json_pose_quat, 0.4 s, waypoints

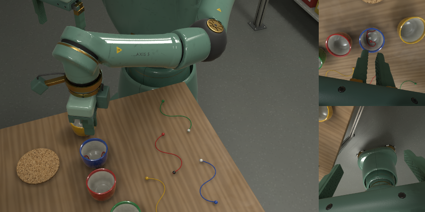R 474 -33 207, 0 0 -100, 0 -100 0, 110. L 658 176 137, 1 -1 -100, -92 -40 0, 15. Camera 1043 533 771, -60 -30 -74, -48 88 3
{"right": {"position": [0.474, -0.033, 0.207], "rotation": [0.000, 1.000, 0.000, -0.001], "gripper": 0.110}, "left": {"position": [0.658, 0.176, 0.137], "rotation": [0.003, 0.837, -0.548, 0.006], "gripper": 0.015}}

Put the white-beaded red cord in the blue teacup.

{"right": {"position": [0.474, -0.033, 0.206]}, "left": {"position": [0.658, 0.176, 0.145], "rotation": [0.003, 0.837, -0.547, 0.005]}}
